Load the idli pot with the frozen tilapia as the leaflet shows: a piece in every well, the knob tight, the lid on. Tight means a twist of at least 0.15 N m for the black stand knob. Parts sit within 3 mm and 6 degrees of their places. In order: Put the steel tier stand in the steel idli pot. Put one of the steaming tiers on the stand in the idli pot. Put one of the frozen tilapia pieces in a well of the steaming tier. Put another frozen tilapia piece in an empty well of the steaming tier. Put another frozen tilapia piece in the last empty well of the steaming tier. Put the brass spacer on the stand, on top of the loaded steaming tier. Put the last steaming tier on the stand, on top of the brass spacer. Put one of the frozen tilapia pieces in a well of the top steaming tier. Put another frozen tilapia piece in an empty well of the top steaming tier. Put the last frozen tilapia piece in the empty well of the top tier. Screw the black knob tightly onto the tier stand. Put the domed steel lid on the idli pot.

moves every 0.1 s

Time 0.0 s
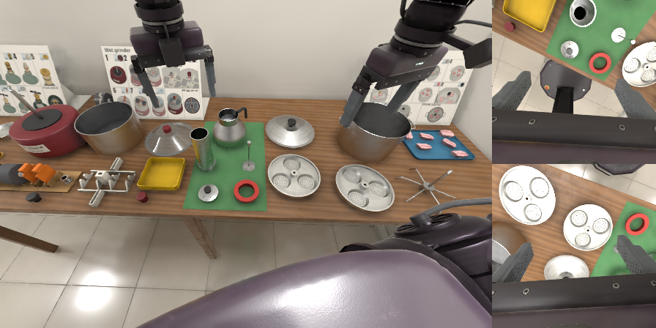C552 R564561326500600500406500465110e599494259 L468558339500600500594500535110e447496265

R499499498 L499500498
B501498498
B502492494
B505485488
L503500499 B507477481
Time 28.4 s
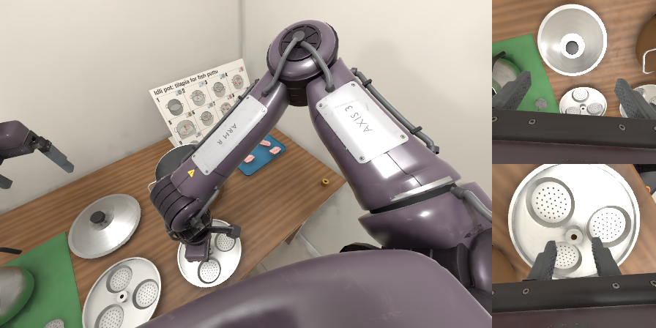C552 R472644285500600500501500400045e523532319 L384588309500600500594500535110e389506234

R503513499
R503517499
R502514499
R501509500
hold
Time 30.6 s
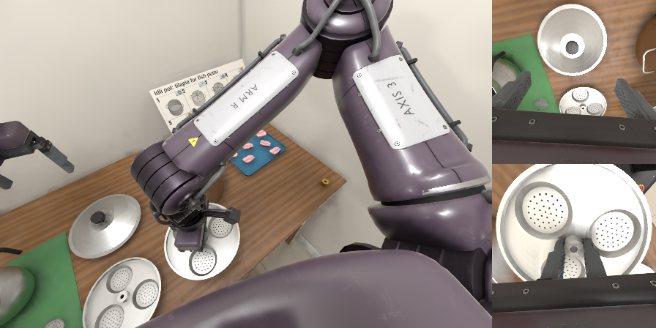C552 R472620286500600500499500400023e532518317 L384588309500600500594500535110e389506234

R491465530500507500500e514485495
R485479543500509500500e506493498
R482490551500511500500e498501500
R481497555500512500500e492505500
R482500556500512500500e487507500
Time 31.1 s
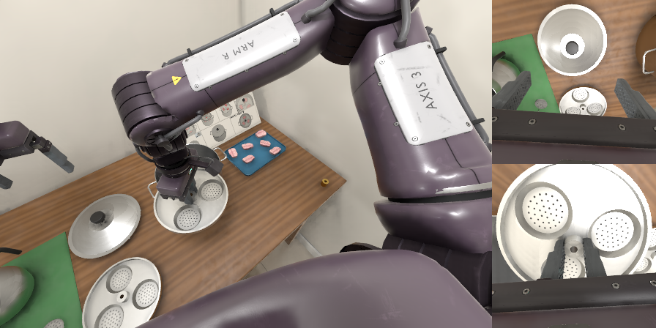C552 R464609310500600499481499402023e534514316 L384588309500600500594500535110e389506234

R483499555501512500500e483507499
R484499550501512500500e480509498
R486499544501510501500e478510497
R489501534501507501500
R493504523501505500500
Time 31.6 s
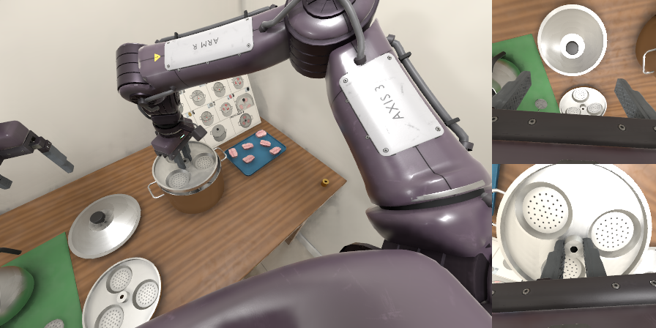C552 R455610337500600499462499408023e525519315 L384588309500600500594500535110e389505233

R496507514501504500500
R498508509
R500506504
hold
R502499499500501500500
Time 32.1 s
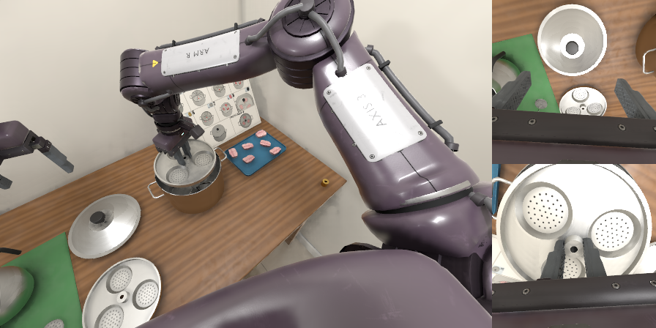C552 R454613342500600500459500409023e522522315 L384588309500600500594500535110e389505233

hold
hold
R501503499500502500500
R502507499500505500500
R502513498500505500500
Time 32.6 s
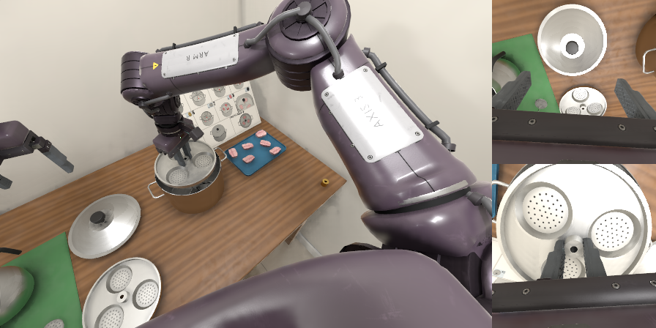C552 R454615342500600500455500411023e521523315 L384588309500600500594500535110e389505234

R502517498500503501500
R502515499
R502511499500501500500
hold
R501501499
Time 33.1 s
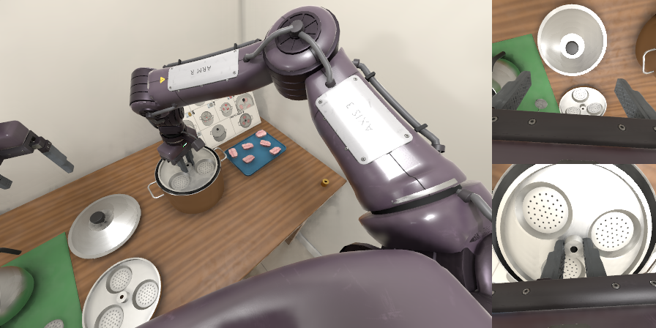C552 R454622341500600500452500413023e521528317 L384588309500600500594500535110e389505233

hold
hold
R502498499
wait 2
R503498498
hold
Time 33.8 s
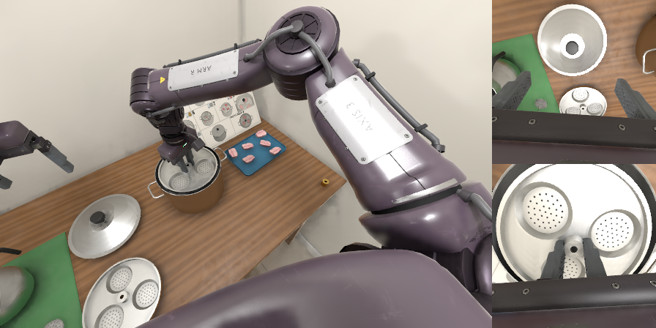C552 R454622341500600500452500413023e521528317 L384588309500600500594500535110e389505233

hold
hold
R502505499
R502512499
R502522499e493513501
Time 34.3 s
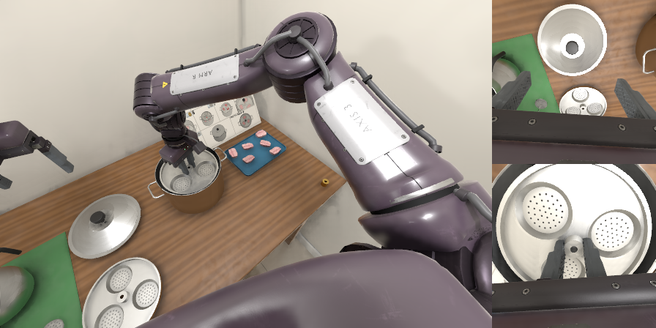C552 R454626341500600500452500413023e521529317 L384588309500600500594500535110e389506234

R502531500e492517501
R501532499
R501528499
R502520499
R502513499501500500519
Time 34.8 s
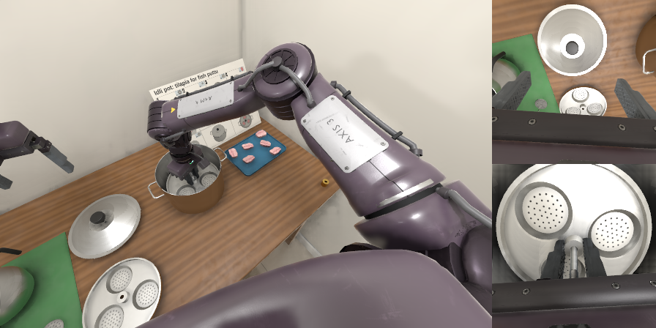C552 R454641341500600499452500413023e518538318 L384588309500600500594500535110e389506233

R502505499
R501501499
R501499499
hold
hold
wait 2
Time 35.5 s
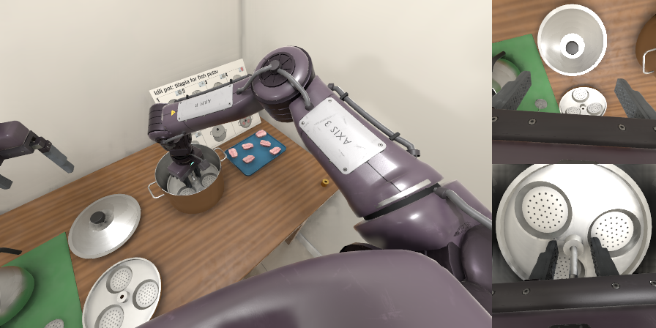C552 R454643341500600500452501413042e518539318 L384588309500600500594500535110e389506234

R502492499
R502483499
R502469499
R502457500e505475496
R506449502500501501500e507470495
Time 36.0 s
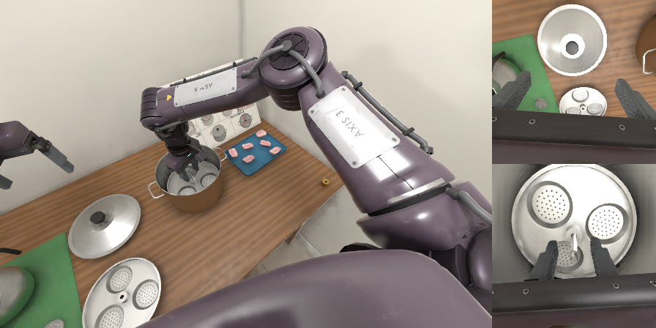C552 R454633341500600500452500413042e521531318 L384588309500600500594500535110e389505233

R512448505499502500517
R524459514499505500500
R536475523500508500500
R545489529500510500500
R550498533500512500500e531499508
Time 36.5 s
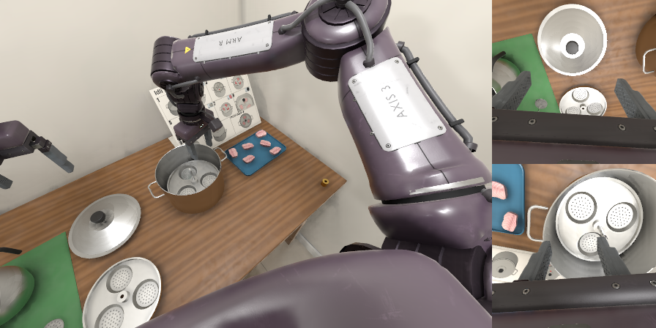C552 R469611351500600500442500419059e535521319 L384588309500600500594500535110e389505234

R552506533500512500500e529502507
R551510532500512500500
R547515529500511500500
R542522526500509500500
R532535520500507500500
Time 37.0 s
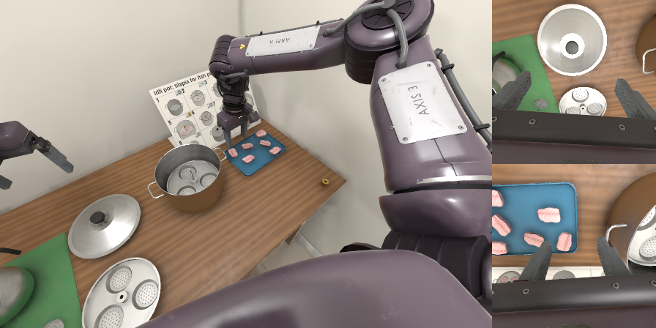C552 R495619368499600500426499433059e551525323 L384588309500600500594500535110e389506233

R522545513500505499500
R516547509501504499500e500537509
R513543507501503500500e502537507
R510532505
R506518503501501500500
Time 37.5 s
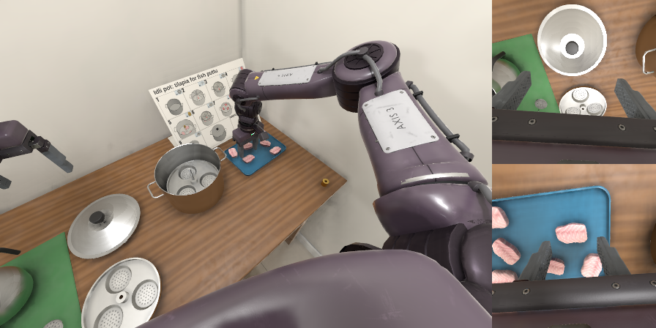C552 R504642374500600500421500438059e553541326 L384587309500600500594500535110e389505233

R503507500
hold
hold
hold
hold
hold
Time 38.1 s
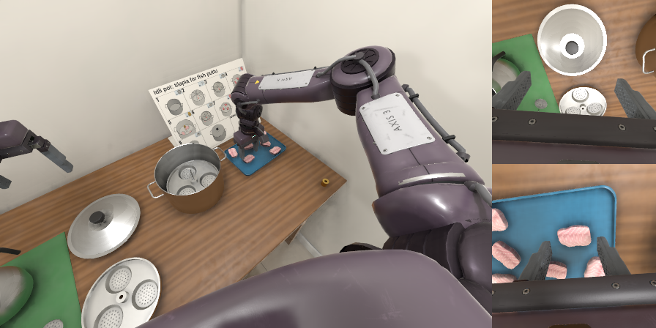C552 R504644375500600500421501439059e553542326 L384587309500600500594500535110e389505233

R500499499
R499500498
R500500498
hold
hold
R502506499500501501500
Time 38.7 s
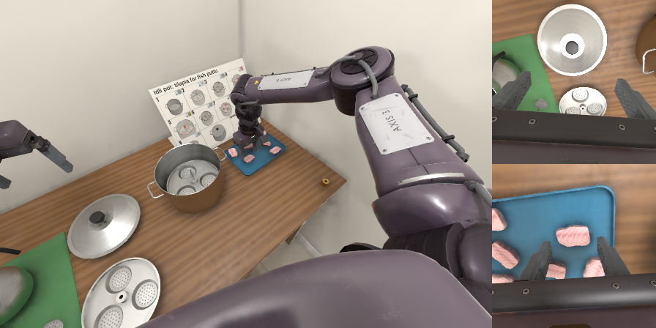C552 R504644374500600500421501439059e553542326 L384587309500600500594500535110e389505233

R502512499
R502515499
R501513499
R501507499
R501501498500500500500
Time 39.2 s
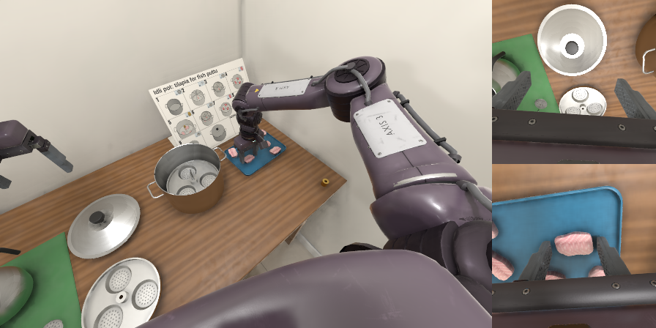C552 R504651374500600500420500440059e552546327 L384587309500600500594500535110e389505233

R501500498
R501500499500500500479
hold
hold
hold
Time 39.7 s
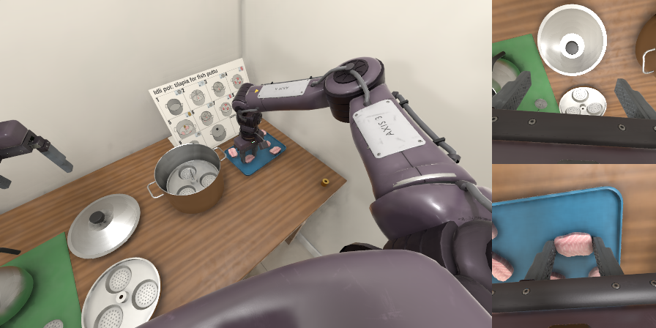C552 R504651374500600500420500440046e552547327 L384587309500600500594500535110e389505233

hold
hold
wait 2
R501493498
R500485498
R499473497500498500500
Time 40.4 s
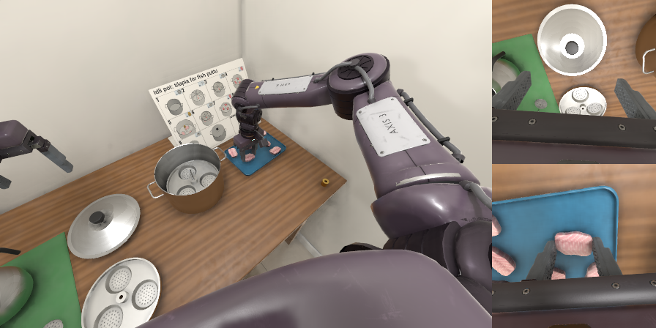C552 R504648374500600500420500439046e553545327 L384587309500600500594500535110e389505233

R496462495500496500500
R491453490500492500500e497474497
R487449486499488500500e494470495
R485452485499487500500e492473494
R483459484500486500500
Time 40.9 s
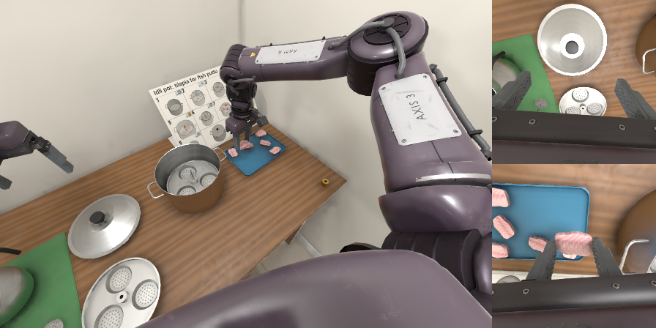C552 R498624369499600500432500427046e554530324 L384588309500600500594500535110e389505233

R478468480500481500500
R473478474500476499500
R465486469500471500500
R461492465500468500500e471489494
R463497466500469500500
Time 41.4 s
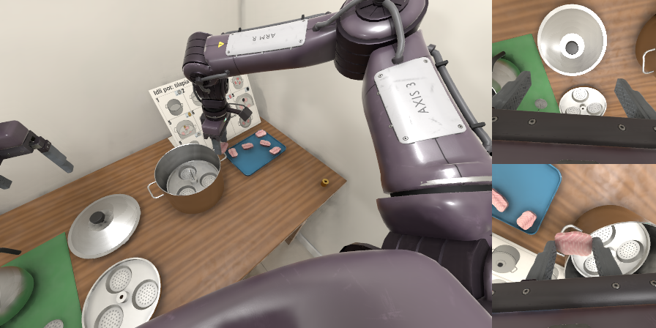C552 R478612353500600500481500402046e545522321 L384588309500600500594500535110e389506233

R468498471500473500500
R475500477500479501500
R483500483500484501500
R491503489500490500500
R495505494500495500500
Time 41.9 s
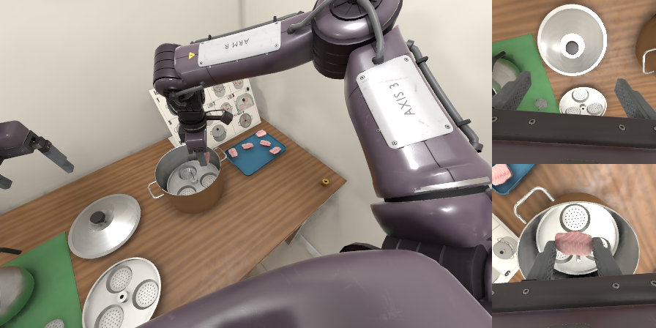C552 R467614343500600500513500401046e536520319 L384588309500600500594500535110e389505234

R499504498
hold
hold
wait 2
R501499499
R501500499500498500500
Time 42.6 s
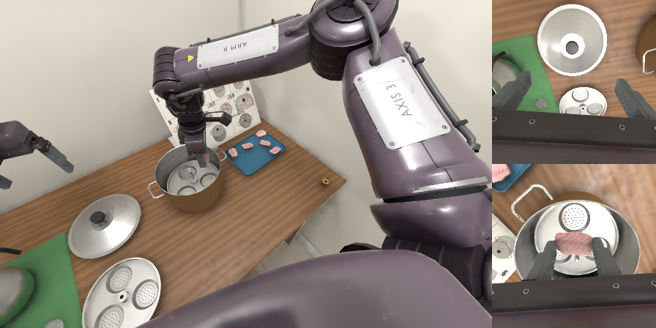C552 R467614343500600500514500401046e535521319 L384588309500600500594500535110e389506234

R501502499500495500500
R501505499500491500500
R501508498500487500500
R501514498500488501500
R501522499500493501500e494509502
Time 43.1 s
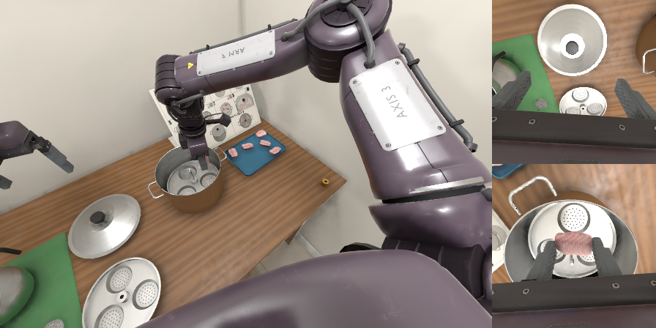C552 R466618343500600500529500404046e534522319 L384588309500600500594500535110e389506234

R502532499
R502541499
R502540499
R501531499
R501521499
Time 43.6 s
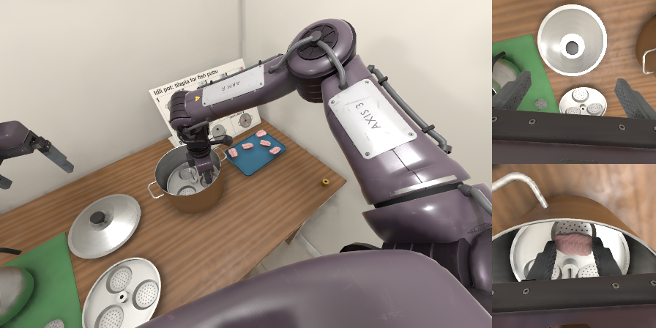C552 R467637343500600499533500406046e531533322 L384588309500600500594500535110e389505233

R501514499
R502509499500500500514
R502504499500500500513
hold
hold
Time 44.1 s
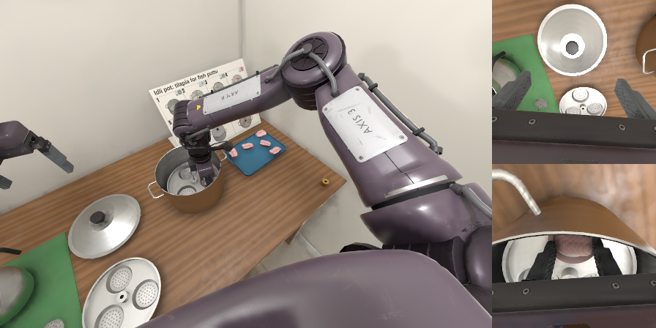C552 R467643343500600500533500406046e530536322 L384588309500600500594500535110e389505233

hold
hold
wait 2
R501492500
R501482500
R502467499e502480496
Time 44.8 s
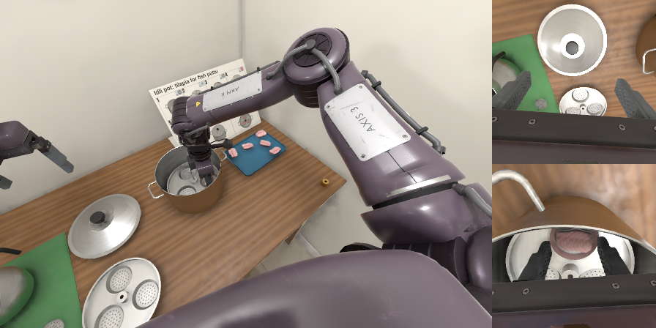C552 R467640343500600500533500406059e530534322 L384588309500600500594500535110e389505233

R502455499
R502449501
R505452505
R511466518500499500500
R517483531
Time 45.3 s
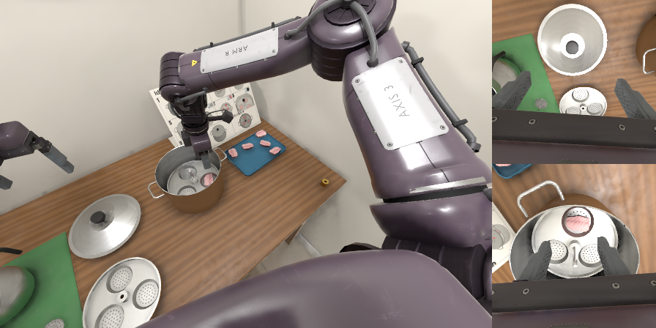C552 R469616347499600500534500406059e535521320 L384588309500600500594500535110e389506234

R523494544500498500500
R527501552500497500500
R528510552
R525518547500498500500e489529507
R519531534e488540509
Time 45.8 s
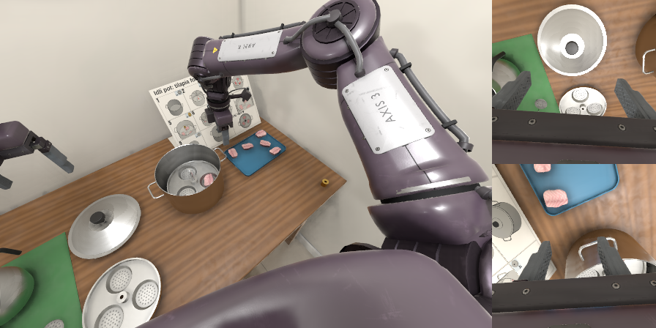C552 R482619374499600499537499407059e534527321 L384588309500600500594500535110e389506233

R513544522501499500500e486544507
R509549515501499500500e485545504
R508546511501499500500e484543500
R506535506
R503521503
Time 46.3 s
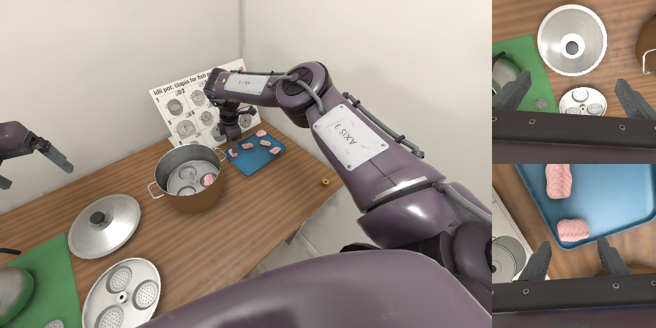C552 R487642383500600499539499408059e529548323 L384588308500600500594500535110e389505233

R502508500
R502502498
hold
hold
hold
hold
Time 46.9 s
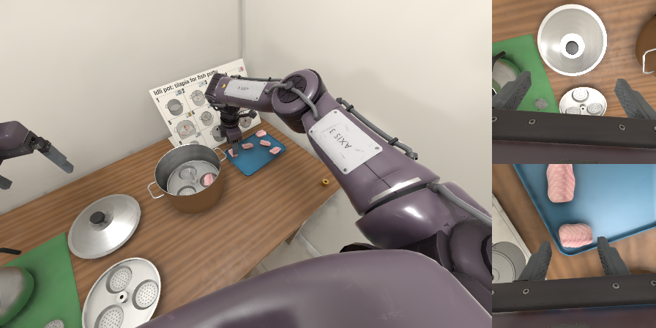C552 R487645384500600500539500408059e528550323 L384588309500600500594500535110e389506233

R502499497
R503499496
hold
hold
hold
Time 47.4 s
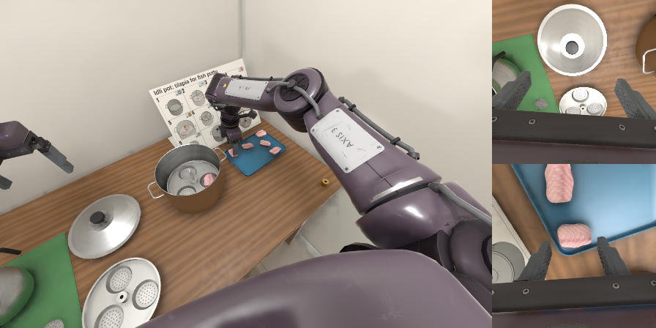C552 R487645383500600500539500408059e529550323 L384588309500600500594500535110e389506233

R503506497500501500500
R504512496e494516498
R503515497500501500500e491519496
R503514498
R502508497
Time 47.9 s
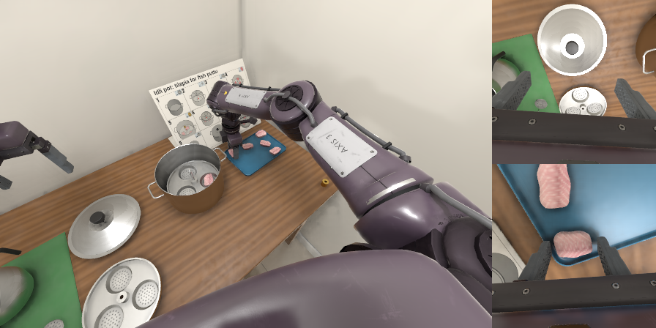C552 R488651383500600500538500407059e527555323 L384588309500600500594500535110e389506233

hold
hold
R503499498500500500478
hold
hold
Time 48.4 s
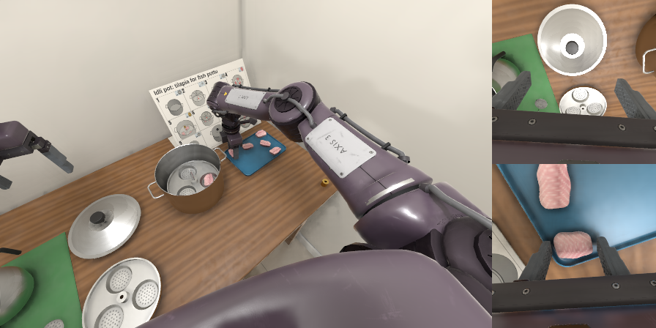C552 R488652383500600500538500407058e527556323 L384588309500600500594500535110e389506233

hold
hold
hold
hold
hold
R502494497
